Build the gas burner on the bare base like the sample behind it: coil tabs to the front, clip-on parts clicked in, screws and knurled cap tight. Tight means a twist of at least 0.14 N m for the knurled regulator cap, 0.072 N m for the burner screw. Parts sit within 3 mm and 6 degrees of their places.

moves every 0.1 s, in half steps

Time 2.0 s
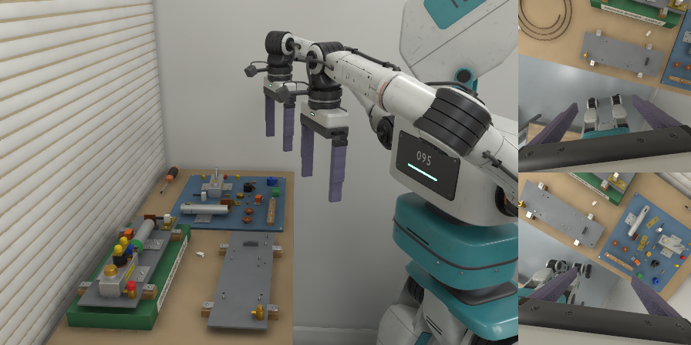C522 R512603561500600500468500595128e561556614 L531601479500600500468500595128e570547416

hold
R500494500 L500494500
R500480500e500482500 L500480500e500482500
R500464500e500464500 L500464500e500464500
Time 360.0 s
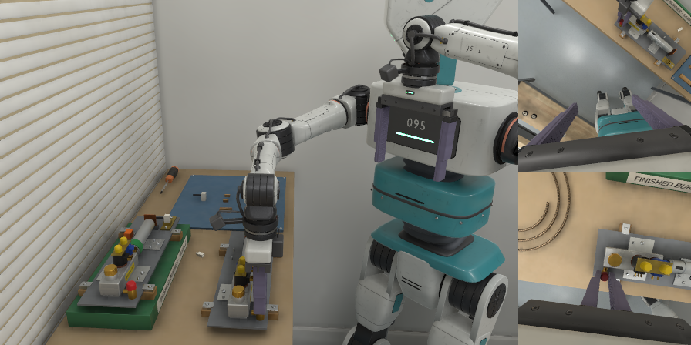C522 R500657451499600500507500600019e509589525 L575589474500600500435500576128e627536421

R500516500e502502500
R500522500e502504500
R500530500e502508499
R500534500
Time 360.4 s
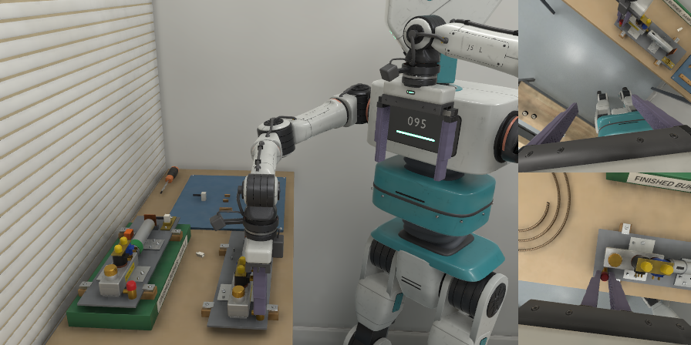C522 R500657450499600499507501600019e509588525 L576589474500600500435500576128e627535421

R500538500
hold
R500536500500498498500
R500524500
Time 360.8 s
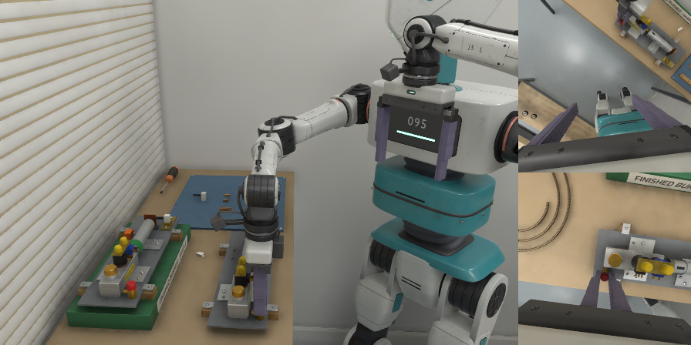C522 R500658450499600499507501600019e509588525 L576589475500600500435500576128e627535421

R500512500
R500504500
R500496500
R500494500
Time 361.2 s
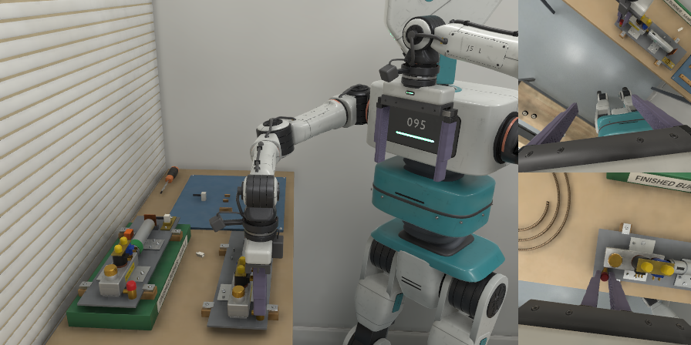C522 R500658450500600500506500600019e509588525 L575589474500600500435500576128e627536421

hold
hold
R500494500500500500529
hold
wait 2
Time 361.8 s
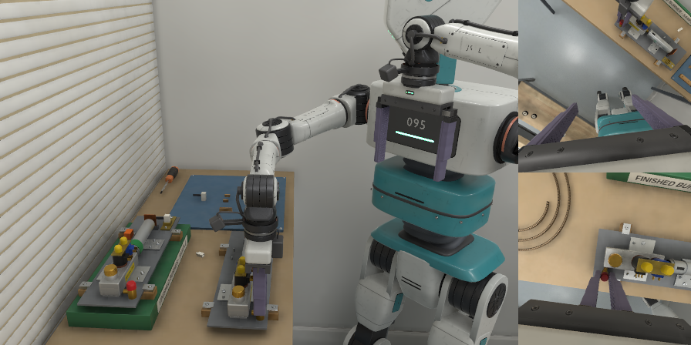C522 R500657450500600499506501600031e508588526 L575589474500600500435500576128e627535421

hold
hold
hold
hold
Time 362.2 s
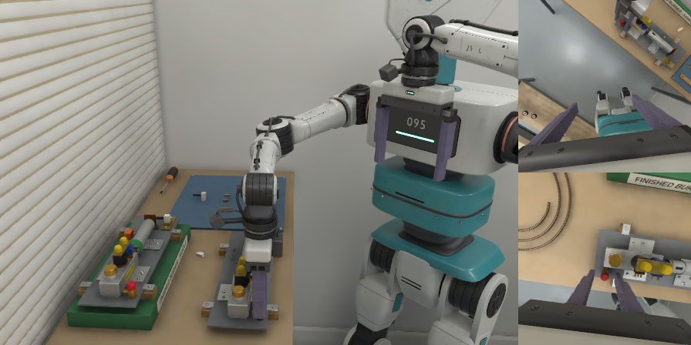C522 R500657450500600499506501600048e508588526 L575589474500600500435500576128e627535421

hold
R502478500
R501452502
R501432515
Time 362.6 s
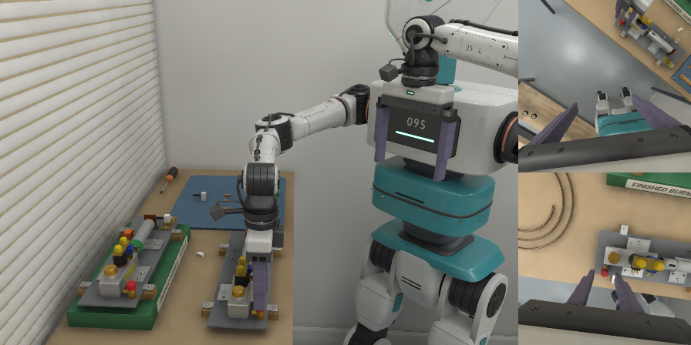C522 R500650451500600499506501600048e508586526 L575589474500600500435500576128e627535421

R501426537
R505446573502500499500
R507474607e444492598
R509494626
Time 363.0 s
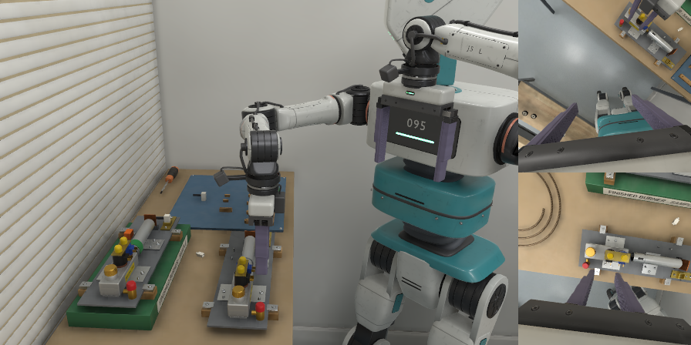C522 R501640468499600500506501600048e499582540 L575589474500600500435500576128e627536421

R509500634
R511502636
R513506637
R513508637
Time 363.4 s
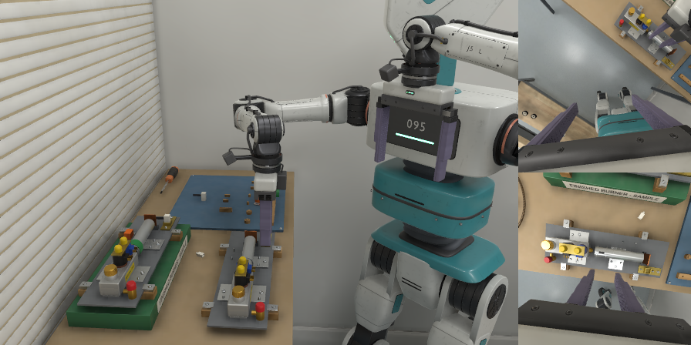C522 R503641497499600499506501600048e491584568 L575589474500600500435500576128e627536421

R511510636
R512510639e518496638
R512510639e532488641
R511510636
